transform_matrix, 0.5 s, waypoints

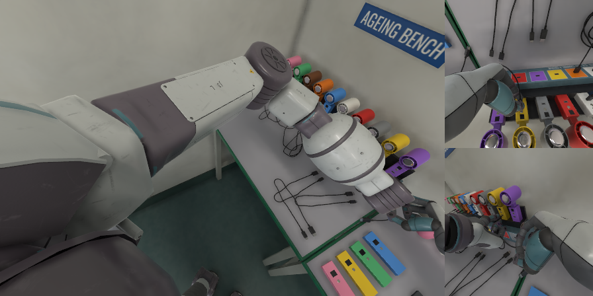R 575 -314 108, 18 68 -71, 97 -25 0, 0, tips 25 46 133, 32 62 135, 9 56 79. L 704 -227 131, 100 -6 -8, 9 19 98, 0, tips 21 -46 153, 25 -68 155, 9 -56 79. Base. Camera 108 39 743, 48 31 -82, 54 -84 0
right matrix: 0.175 0.969 0.177 0.575 0.686 -0.248 0.684 -0.314 0.706 0.002 -0.708 0.108; gripper: 0.000; thumb: 0.025 0.046 0.133; index: 0.032 0.062 0.135; middle: 0.009 0.056 0.079
left matrix: 0.041 0.087 0.995 0.704 0.981 0.185 -0.057 -0.227 -0.189 0.979 -0.077 0.131; gripper: 0.000; thumb: 0.021 -0.046 0.153; index: 0.025 -0.068 0.155; middle: 0.009 -0.056 0.079
base: 0.000 0.000 0.000

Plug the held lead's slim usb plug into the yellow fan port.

right matrix: 0.175 0.969 0.177 0.575 0.686 -0.248 0.684 -0.314 0.707 0.002 -0.708 0.108; thumb: 0.025 0.056 0.129; index: 0.030 0.053 0.129; middle: 0.009 0.056 0.078
left matrix: 0.043 0.086 0.995 0.710 0.981 0.185 -0.058 -0.231 -0.189 0.979 -0.077 0.131; thumb: 0.024 -0.062 0.148; index: 0.028 -0.052 0.149
